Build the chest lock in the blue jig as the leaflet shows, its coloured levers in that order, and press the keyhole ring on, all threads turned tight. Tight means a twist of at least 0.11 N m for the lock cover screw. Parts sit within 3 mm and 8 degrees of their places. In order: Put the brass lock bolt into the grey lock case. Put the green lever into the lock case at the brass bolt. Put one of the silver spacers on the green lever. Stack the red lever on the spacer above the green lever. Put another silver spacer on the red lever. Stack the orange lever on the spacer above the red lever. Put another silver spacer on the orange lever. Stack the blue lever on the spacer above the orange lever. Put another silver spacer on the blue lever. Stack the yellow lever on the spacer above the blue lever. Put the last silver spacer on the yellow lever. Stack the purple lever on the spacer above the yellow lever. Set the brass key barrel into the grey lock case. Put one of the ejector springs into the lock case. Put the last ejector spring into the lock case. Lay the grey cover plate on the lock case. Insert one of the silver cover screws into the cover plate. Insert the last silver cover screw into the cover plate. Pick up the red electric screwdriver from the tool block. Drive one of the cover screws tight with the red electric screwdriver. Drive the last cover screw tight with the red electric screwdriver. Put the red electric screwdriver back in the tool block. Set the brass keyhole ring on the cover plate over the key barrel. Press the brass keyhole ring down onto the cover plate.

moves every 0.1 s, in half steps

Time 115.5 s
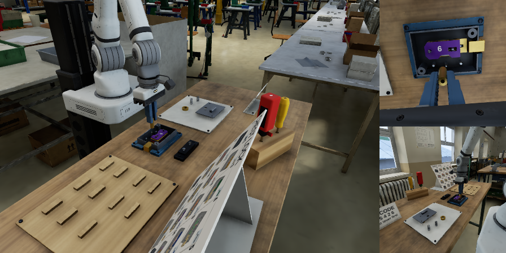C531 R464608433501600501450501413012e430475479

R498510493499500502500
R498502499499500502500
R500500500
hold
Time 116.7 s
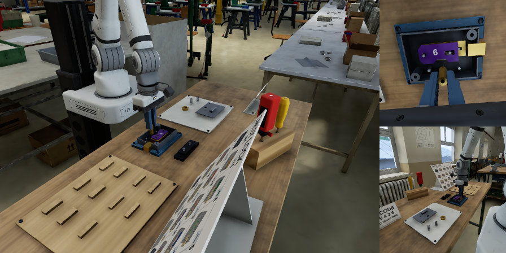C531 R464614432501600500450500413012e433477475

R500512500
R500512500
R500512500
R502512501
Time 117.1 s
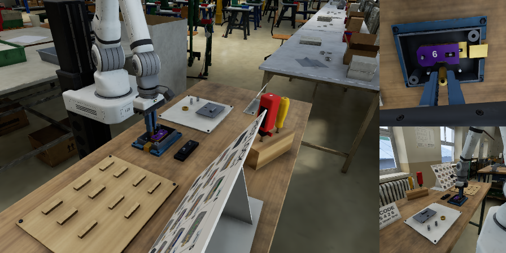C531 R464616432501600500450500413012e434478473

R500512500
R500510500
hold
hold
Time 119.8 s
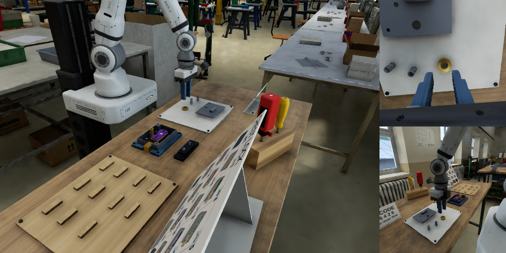C531 R495610492500600499450499413028e440474500

R544512588
R528522556
R513518525
hold
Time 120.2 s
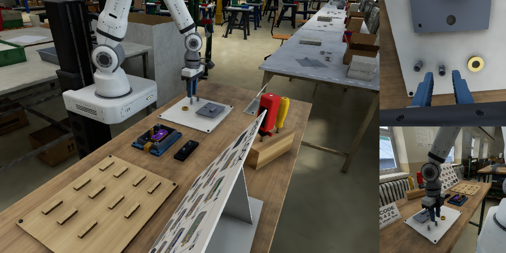C531 R500613503500600499450499413028e447477504

R501500503
hold
hold
hold
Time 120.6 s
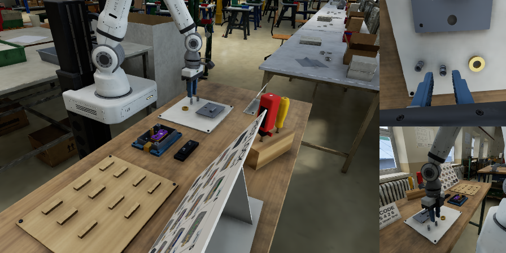C531 R500613503500600500450500413028e447477504

R498510499
R498520499
R499526502
R499522502
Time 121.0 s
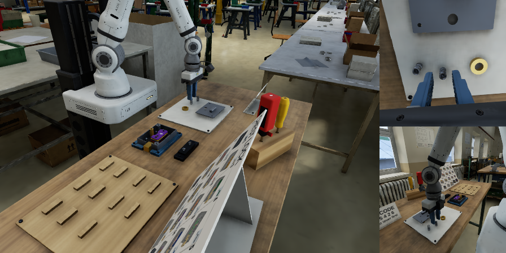C531 R500617503500600500450500413028e450478504

R500516500501500498500
R500508500
hold
hold
R500500500500500500480
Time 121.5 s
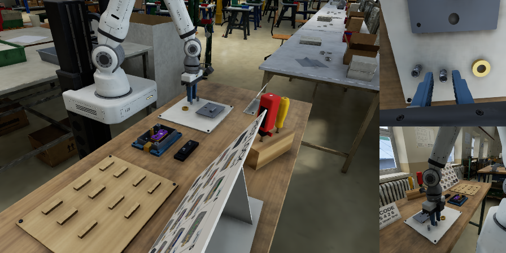C531 R500619503501600500450501413028e452479504

hold
hold
hold
hold
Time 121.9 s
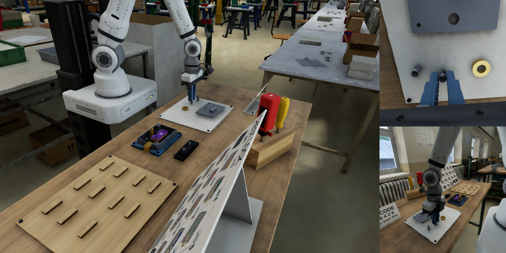C531 R500619503501600500450501413012e452479504

hold
hold
R498500499500500500496
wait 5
R500476500
R499454496
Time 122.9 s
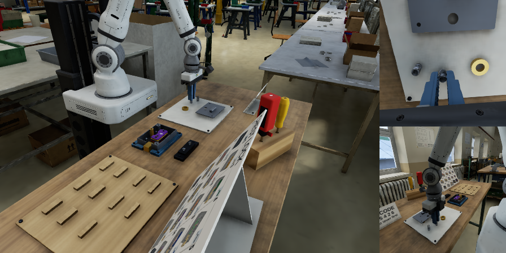C531 R500616503501600500450501413011e451478504

R489440477
R476448452
R461466420
R449486394499500502500
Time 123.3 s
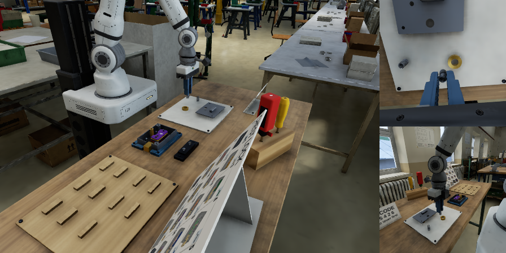C531 R494607492502600501450501413011e438474501

R440498381
R439502379
R439502379
R440502377
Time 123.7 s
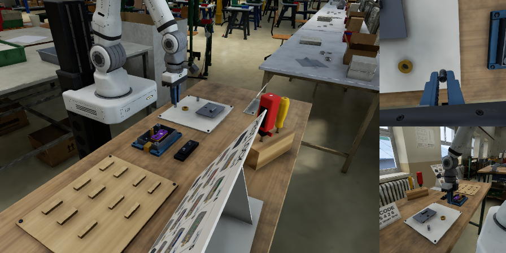C531 R482607468501600501450501413011e432473494

R440500377
R442500377
R442500377
R442502377499500502500
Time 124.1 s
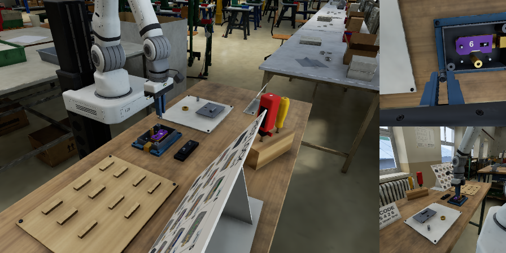C531 R469607444501600501450501413011e430473486

R443504380
R447512392
R464528429
R485542468
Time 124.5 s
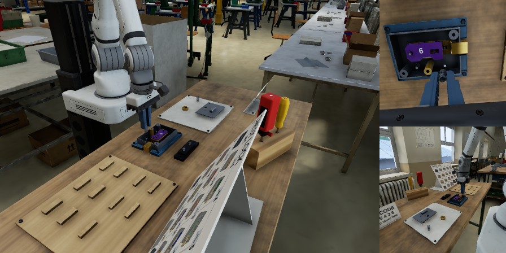C531 R460611426501600501450502413011e430476475

R500534494
hold
R500502500
hold
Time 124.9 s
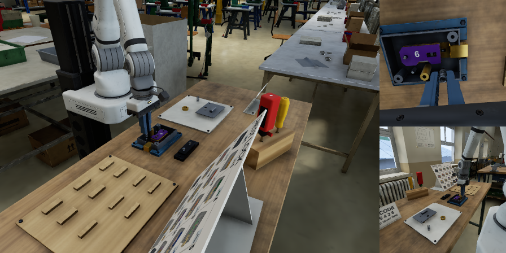C531 R460614426501600500450501413011e432478471

hold
R500502500
R500506500
R500510500
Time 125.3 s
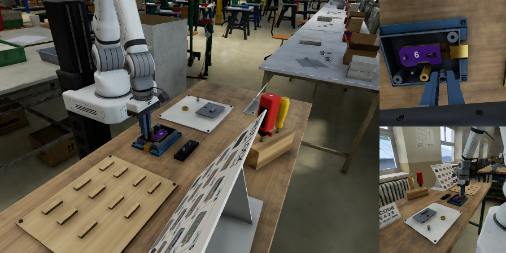C531 R460615426501600501450501413011e432478471

R500512500
R500512500
R500512500
R500512500
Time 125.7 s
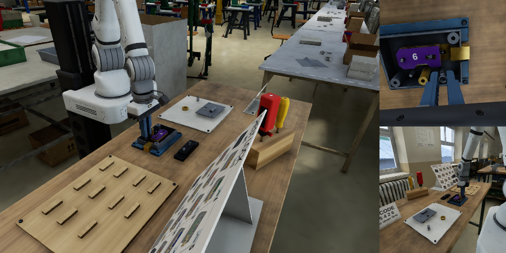C531 R460617426501600501450501413011e433479469

R500512500
R500512500
R501512498
hold
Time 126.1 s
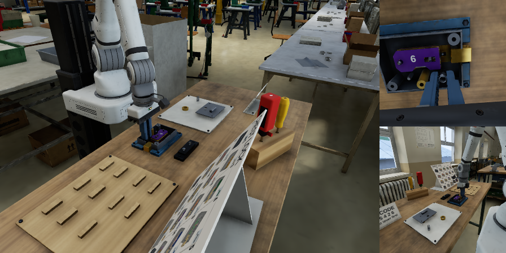C531 R460620426501600501450501413011e435480467

R500504500
hold
R500500500499500502510
R500500500499500502504
hold
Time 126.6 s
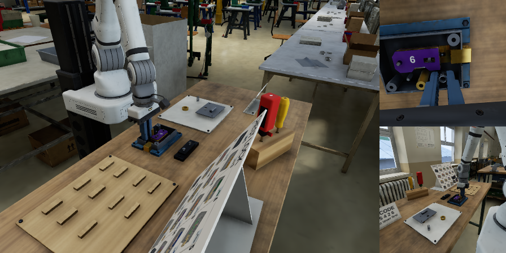C531 R460620426500600500450500413013e435481467

hold
hold
hold
R500478500
R501456504
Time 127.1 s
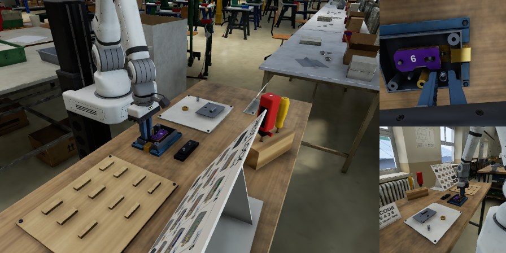C531 R460618426500600500450500413015e434480467

R510446522
R523456546500500500513
R542476575
R554492598
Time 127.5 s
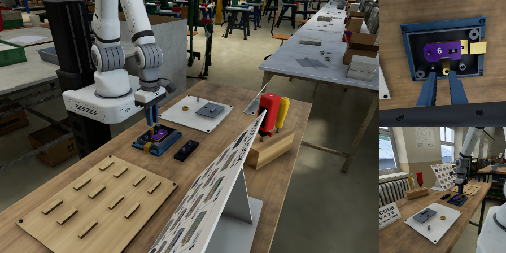C531 R466610436500600500450500413022e431476478

R558500612
R560500612
R560500611
R560500611
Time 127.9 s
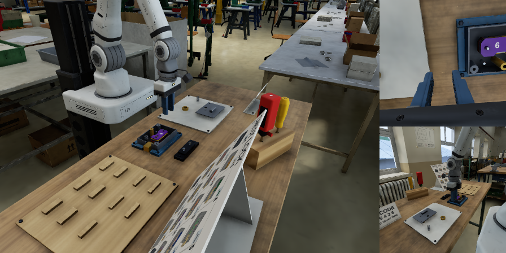C531 R478610458499600499450499413028e434474488

R560500611
R560500612
R560500612
R562500611
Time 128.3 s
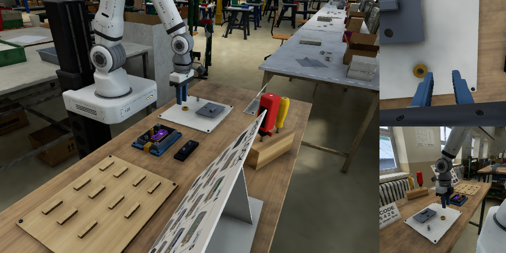C531 R491610480499600499450499413028e439474495

R562500611
R562500611
R561500609
R555502600
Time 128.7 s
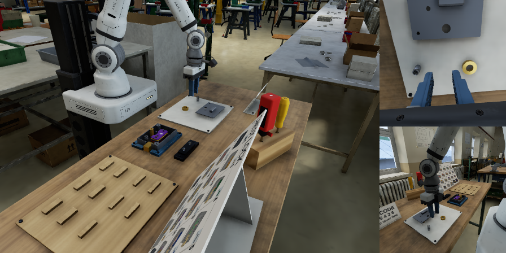C531 R503610502499600499450499413028e446476503

R541512575
R525522546
R513518519
R506508506
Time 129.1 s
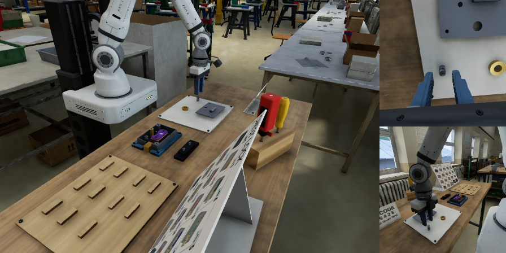C531 R508613510499600500450500413028e452479507

R502500501501500498500
hold
R500500500
R497504501
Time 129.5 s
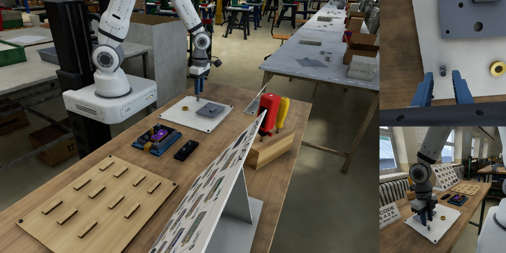C531 R508613510500600500450500413028e452479507

R497512501
R497520503501500498500
R499524502
R499518502
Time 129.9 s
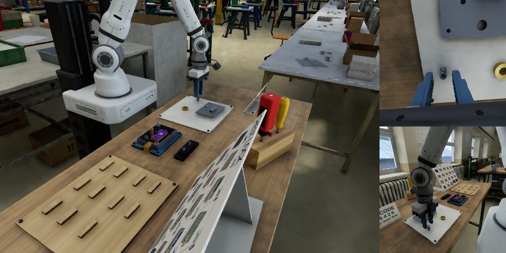C531 R508617510501600500450501413028e455480507

R500512500
hold
hold
hold
R500500500500500500480
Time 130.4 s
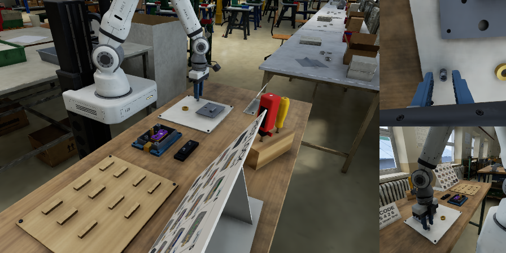C531 R508618510501600500450501413028e456481507

hold
hold
hold
hold
R500498500500500500495
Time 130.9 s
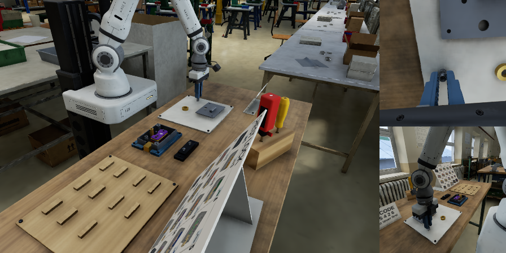C531 R508618510501600500450501413011e456481507

hold
hold
hold
R498482499500500500504
R496460494
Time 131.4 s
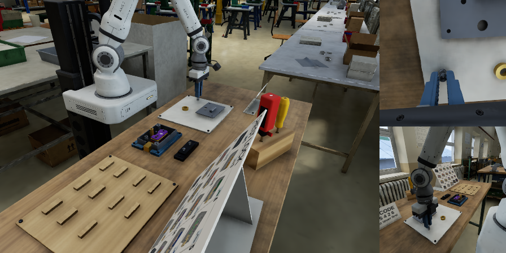C531 R508616510501600500450501413011e455480507

R483442469
R467442441
R453462413
R445484398
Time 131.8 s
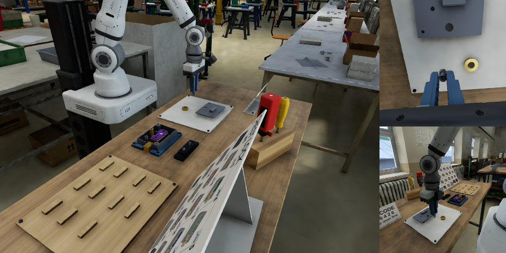C531 R500607498501600501450501413011e442475503

R440498389
R438502387
R438502387
R440502388
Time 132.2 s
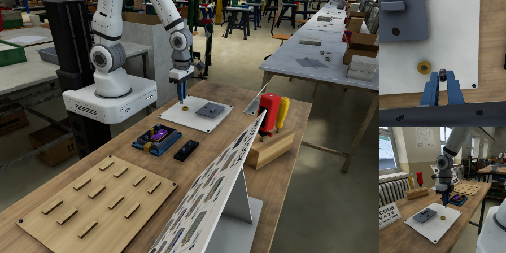C531 R488607476501600501450502413011e435473496

R441500386
R441500386
R440500388
R440502388
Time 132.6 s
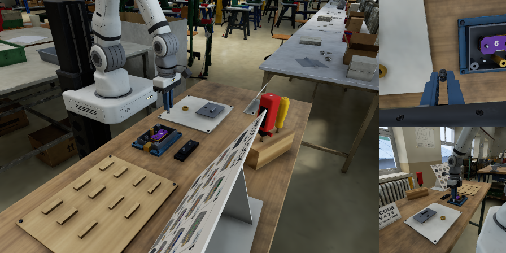C531 R476606454502600501450502413011e431473490

R443506393497500503500
R450516403
R470530439
R488540473
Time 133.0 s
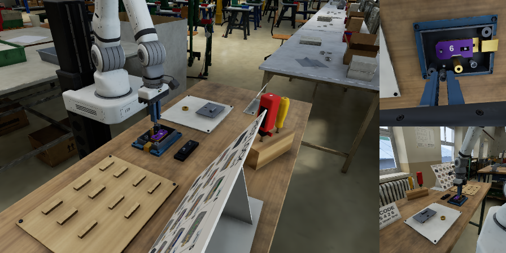C531 R467610438501600500450501413011e431475481

R499530496500500500500
R502514501
hold
hold
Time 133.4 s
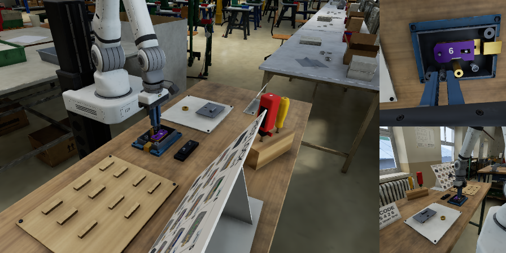C531 R467613438501600500450501413011e434476478

R500502500
R500506500
R500510500
R500512500
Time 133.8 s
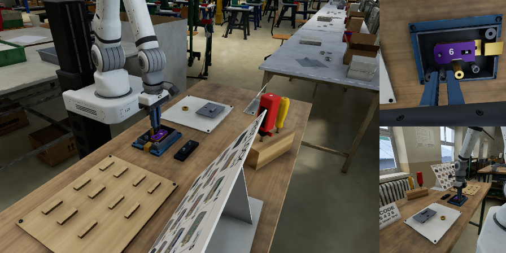C531 R467615438501600500450501413011e434477477

R500514500
R500512500
R500512500
R500508500
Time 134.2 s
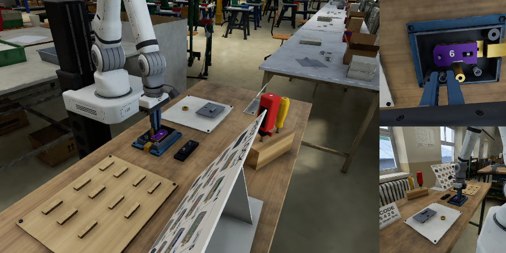C531 R467617438501600500450501413011e436478475

hold
R500500500
R500500500500500500510
R500500500500500500504
hold
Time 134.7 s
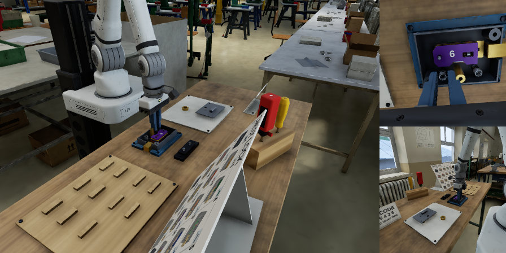C531 R467618438501600500450501413019e436478474

hold
hold
hold
hold
R500484500
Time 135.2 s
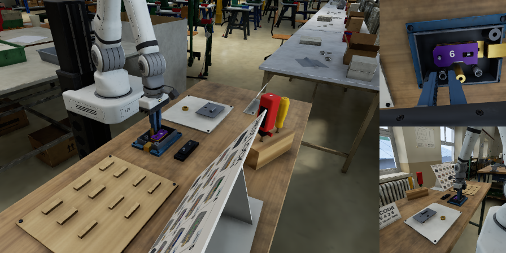C531 R467618438501600500450501413015e436478474

R501468503
R513458513
R532460525499500502537
R560474547
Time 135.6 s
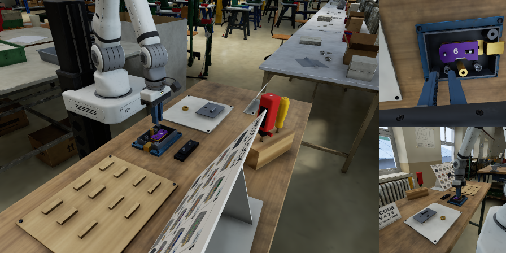C531 R470611440500600500450500413015e433475481

R584490566500502500500
R596498578
R600500580
R600500580500502500500
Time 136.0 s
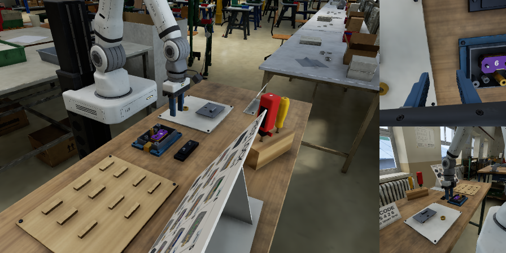C531 R488609454500600500449500414046e440476486

R600500580500504500500
R600502580
R600500580503502499500
R599500577503502499500
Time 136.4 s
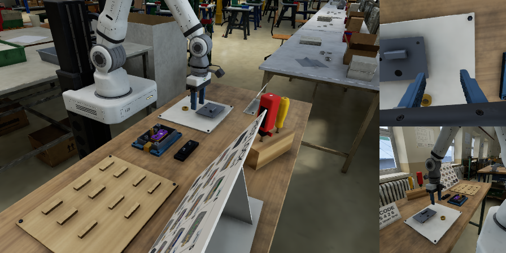C531 R508609469499600499448499415052e451479491

R592502573
R568514554501502498500
R542522533
R517518512
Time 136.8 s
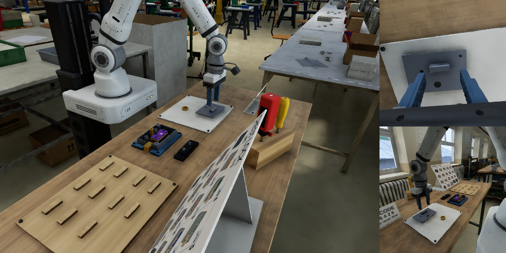C531 R522611480500600500447499415052e460483494

R505508504
hold
hold
R500514500
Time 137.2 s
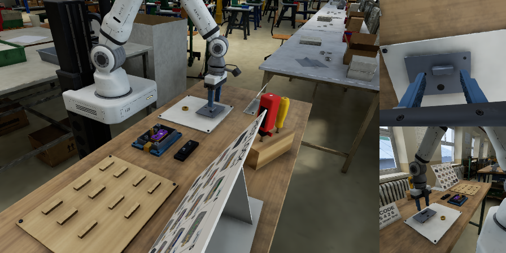C531 R523613481500600500447500415052e461484494

R499530502502500501500
R497540501
R498538499
R498526499
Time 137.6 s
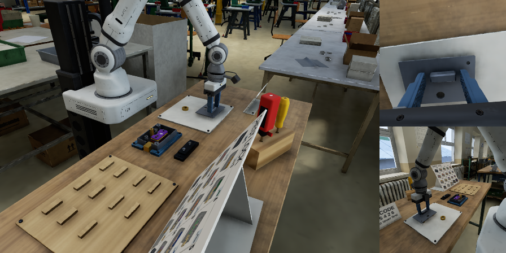C531 R523620481500600501447500415052e466487493

hold
hold
R500500500
R500500500500500500478
hold
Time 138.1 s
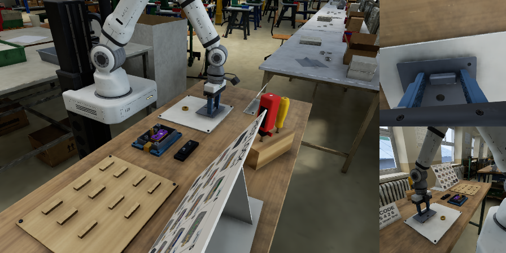C531 R523621481500600501447500415052e467488493

hold
hold
hold
hold
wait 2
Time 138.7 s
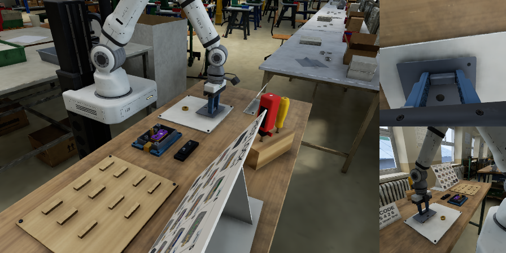C531 R523621481500600501447500415040e467488493

R498478499
R495456496
R478432476499500497500
R456426454497498497500
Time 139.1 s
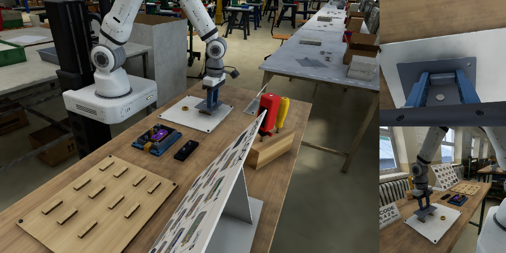C531 R520612478501600500447500415040e461484493

R433446427496498494500
R420476412496498492500
R414496404494498492500
R413498401494498492500
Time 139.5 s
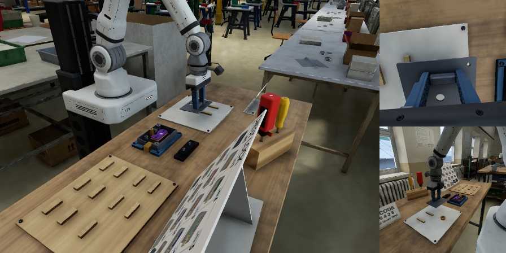C531 R504607461506600497448501414040e446478490

R412498403494498492500
R413498401494498492500
R413500401492498491500
R414498402492498491500
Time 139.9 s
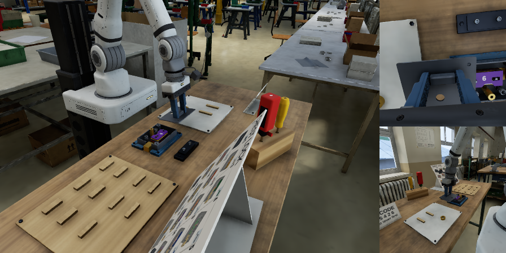C531 R486607442513599493450501414040e436475485

R415500407494498492500
R422502411496498494500
R442516434497500497500
R466526461
